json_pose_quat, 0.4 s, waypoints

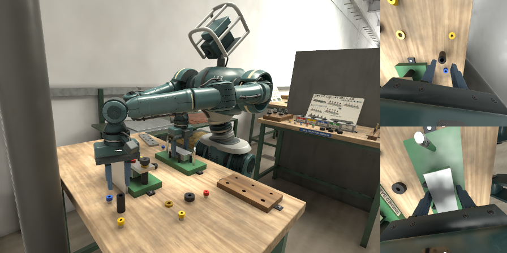R 269 -5 54, 1 0 -100, -100 0 -1, 60. L 628 145 95, -1 0 -100, 97 -26 -1, 36. Base. Camera 854 651 402, -68 -69 -25, -72 69 5
{"right": {"position": [0.269, -0.005, 0.054], "rotation": [0.003, -0.708, 0.706, -0.004], "gripper": 0.060}, "left": {"position": [0.628, 0.145, 0.095], "rotation": [0.003, -0.793, -0.609, 0.002], "gripper": 0.036}, "base": [0.000, 0.000, 0.000]}

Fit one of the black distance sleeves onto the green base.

{"right": {"position": [0.273, -0.009, 0.074], "rotation": [0.006, -0.709, 0.705, 0.003]}, "left": {"position": [0.629, 0.146, 0.095]}, "base": [-0.001, 0.000, 0.000]}
